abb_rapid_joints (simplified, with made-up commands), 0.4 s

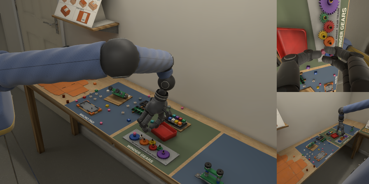R joints 109 41 -126 94 -71 28 -52, 746 -318 867, -25 10 -96, -95 -21 23, 3, tips 0 -15 158, 15 13 160, -15 8 159. Torso joints 646. Base. Camera 223 -1321 1699, 37 79 -49, 91 -42 1
MoveAbsJ [109.5,40.7,-126.2,94.4,-71.0,27.5,-51.8], v10, fine, tool0;
g_MoveTo 2.8;
Set_thumb [0.0,-14.8,158.4];
Set_index [15.2,13.3,160.0];
Set_middle [-15.2,7.7,159.0];
Set_torso [646.3];
Set_base [0.0,0.0,0.0];

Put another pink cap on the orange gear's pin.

MoveAbsJ [108.8,43.9,-126.6,98.2,-70.5,25.0,-51.5], v150, fine, tool0;
g_MoveTo 0.5;
Set_thumb [0.0,-13.9,157.8];
Set_index [15.2,11.1,158.9];
Set_middle [-15.2,8.3,159.1];
